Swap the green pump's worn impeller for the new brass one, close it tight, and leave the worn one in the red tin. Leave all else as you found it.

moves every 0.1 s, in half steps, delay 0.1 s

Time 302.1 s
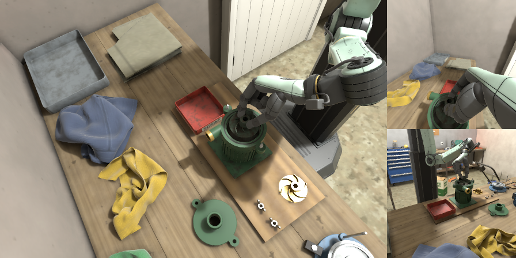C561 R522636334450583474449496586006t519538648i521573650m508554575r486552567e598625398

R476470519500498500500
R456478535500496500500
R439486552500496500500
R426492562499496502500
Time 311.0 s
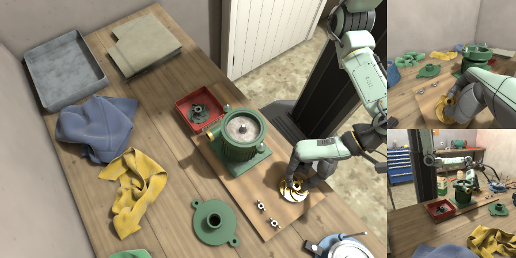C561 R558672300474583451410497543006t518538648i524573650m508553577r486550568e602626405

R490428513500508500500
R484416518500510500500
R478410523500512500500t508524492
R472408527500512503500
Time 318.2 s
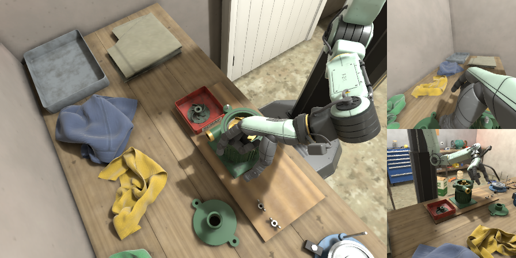C561 R512640303449573456432497573046t519511649i519600650m508552590r486548579e594623387

R479558422488488513500
R481572433486490512500
R482580447487490510500
R484580468488490509500
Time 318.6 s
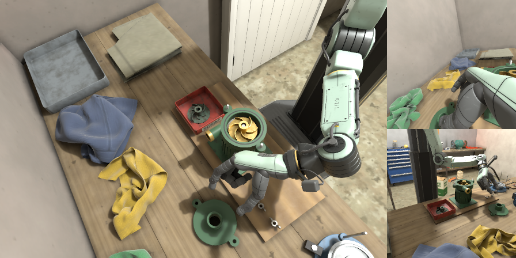C561 R507653286446564446427497568046t519511649i519600650m508552590r486548579e592621380

R487572488491490508500
R492556501494494505500
R494536505495496504500
R496518505
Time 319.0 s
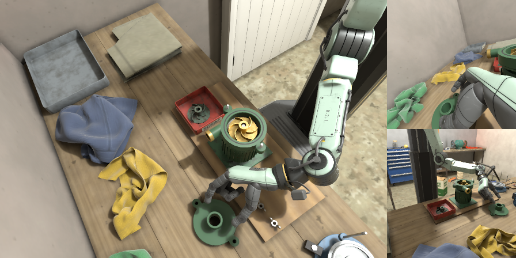C561 R504667283446558439424497565046t519511649i519600650m508552590r486548579e590621378

hold
hold
hold
R495510496t500505500i500497500
R492520491t500506500i500495500
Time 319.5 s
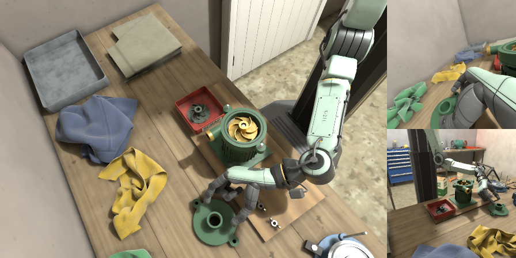C561 R504668283446557438423497564046t519511649i519600650m508552590r486548579e590621379

R488526483t500506500
R486530479t500505500i500495500
R488526483t500504500i500495500
R493518490t500504500i500495500
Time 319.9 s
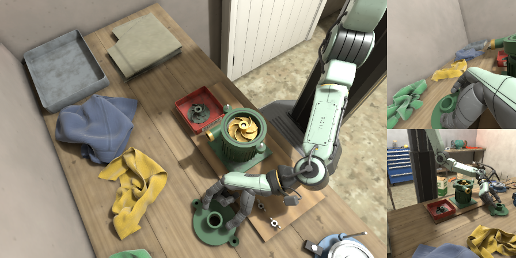C561 R501674280446557438423496564037t519518649i519595650m508552590r486548579e588619373

R498508496500502500500t500503500i500495500
Rt500503500i500494500
R500500500t500504500i500494500
Ri500494500
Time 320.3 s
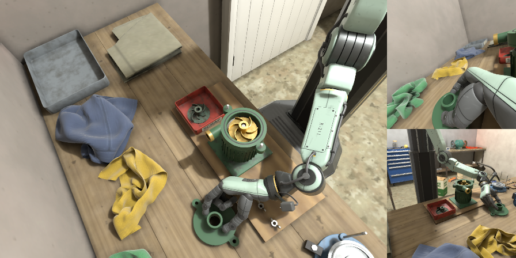C561 R500676278445557439424496565029t519522649i520589650m508552590r486548579e587617370

Rt501504500i500499500
Rt500504500
Rt500504500
Rt500506499i501490498
Rt502522494i504474493m500500497r500500497
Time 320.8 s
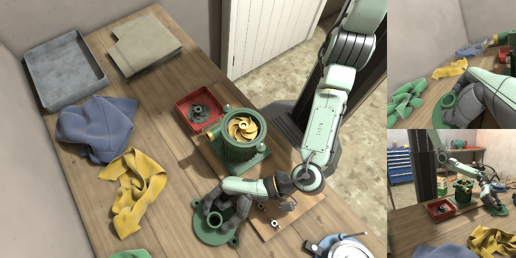C561 R500676278445557439424496565023t519527649i520587650m508552590r486548579e586617370

Rt504537487i507460485m500499496r500500496
Rt505541485i508457483
Rt505541485m500500496r500500497
R502496501m500500496r500500497
R500488500m500500496r500500497
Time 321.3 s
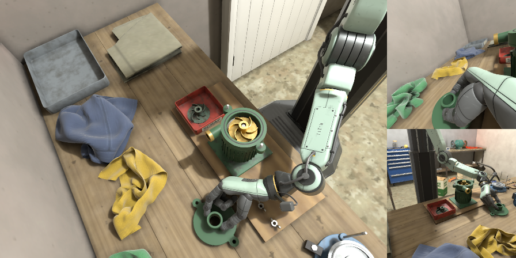C561 R500676278445557439424497565020t519529648i520583650m508551585r486548575e586617370

R500474500m500500496r500501497
R502452501500502500500t505542484m500500496r500501497
R506432505500504500500
R514410515499506502500m500501497r500501497
